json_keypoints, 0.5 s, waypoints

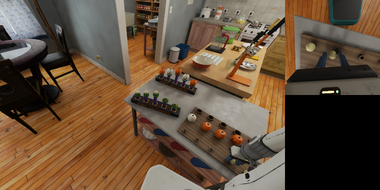R 394 -182 36, 1 0 -100, -7 100 0, 38. Base. Camera -4 188 745, 63 33 -71, 46 -89 0
{"arm": {"points": [393.8, -182.0, 155.5, 396.5, -210.9, 35.5, 392.4, -153.0, 35.5]}, "base": [0.0, 0.0, 0.000]}

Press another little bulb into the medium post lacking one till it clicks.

{"arm": {"points": [394.1, -182.1, 155.1, 395.3, -192.1, 35.1, 393.9, -172.1, 35.1]}}
